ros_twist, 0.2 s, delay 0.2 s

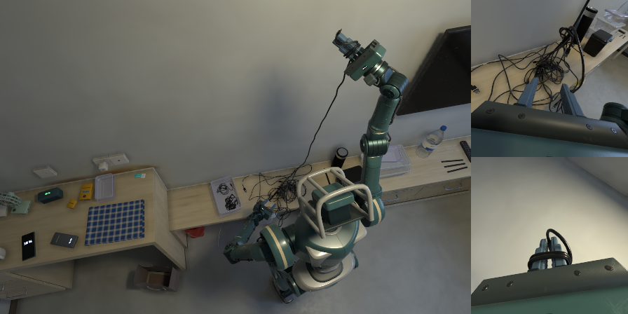R 367 -126 1364, 80 46 39, -24 -35 90, 9. L 412 36 166, 42 -77 -49, -88 -48 0, 45. Base. Camera -215 414 1998, 48 -15 -86, -40 -91 -7

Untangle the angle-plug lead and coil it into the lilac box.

right_twist: {linear: {x: 0.000, y: 0.000, z: 0.000}, angular: {x: 0.00, y: 0.00, z: 0.00}}
right_gripper: {position: 0.000}
left_twist: {linear: {x: 0.009, y: -0.062, z: 0.080}, angular: {x: -0.24, y: -0.11, z: -0.49}}
left_gripper: {position: 0.070}
cmd_vel: {linear: {x: 0.000, y: 0.000}, angular: {z: 0.00}}
